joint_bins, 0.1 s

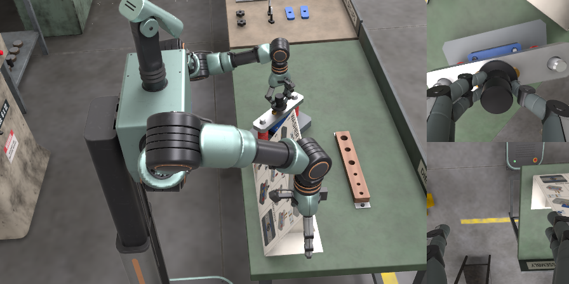R joints -7 147 123 -41 56 111, 398 -331 1360, 0 0 -100, 0 100 0, 126, tips 0 -75 146, 12 74 147, -12 74 147. L joints 8 46 99 48 -103 35, 444 455 1095, 0 0 -100, -88 -47 0, 29, tips 0 24 145, 12 -22 146, -12 -22 147. Torso joints 940. Base. Camera 228 -1040 2358, -3 71 -70, 100 -3 -7

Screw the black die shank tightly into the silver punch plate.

128 128 128 128 128 128 255 128 128 128 128 128 128 128 128 128 128 128 128 129 128 88 28 128 128 128 128 128 128 128 128 128 128 128 128 128
